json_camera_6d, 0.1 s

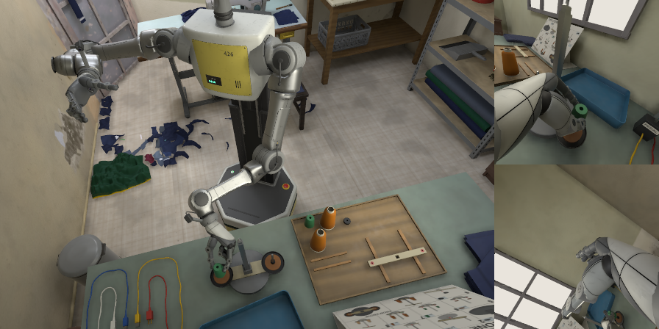R -423 -186 826, 81 36 -47, -56 71 -42, 104, tips 9 -10 133, 25 112 135, 7 113 135, -11 113 131. L -96 346 998, -15 99 8, -95 -17 25, 15, tips 15 -29 134, 17 -71 135, 7 -48 67, -12 -47 60. Base. Camera 1104, -9 -61 -79
{"right": {"position": [-0.423, -0.186, 0.826], "rotation": [-0.182, -0.604, -0.776, -0.562, 0.711, -0.422], "gripper": 0.104, "thumb": [0.009, -0.010, 0.133], "index": [0.025, 0.112, 0.135], "middle": [0.007, 0.113, 0.135], "ring": [-0.011, 0.113, 0.131]}, "left": {"position": [-0.096, 0.346, 0.998], "rotation": [-0.260, 0.037, -0.965, -0.954, -0.167, 0.250], "gripper": 0.015, "thumb": [0.015, -0.029, 0.134], "index": [0.017, -0.071, 0.135], "middle": [0.007, -0.048, 0.067], "ring": [-0.012, -0.047, 0.060]}, "base": [0.000, 0.000, 0.000]}

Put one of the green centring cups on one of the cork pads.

{"right": {"position": [-0.423, -0.186, 0.826], "rotation": [-0.181, -0.605, -0.776, -0.562, 0.711, -0.423], "gripper": 0.104, "thumb": [0.009, -0.010, 0.133], "index": [0.025, 0.112, 0.135], "middle": [0.007, 0.113, 0.135], "ring": [-0.011, 0.113, 0.131]}, "left": {"position": [-0.094, 0.359, 1.015], "rotation": [-0.264, 0.031, -0.964, -0.953, -0.163, 0.256], "gripper": 0.000, "thumb": [0.016, -0.043, 0.131], "index": [0.019, -0.057, 0.132], "middle": [0.007, -0.048, 0.067], "ring": [-0.012, -0.047, 0.060]}, "base": [0.000, 0.000, 0.000]}
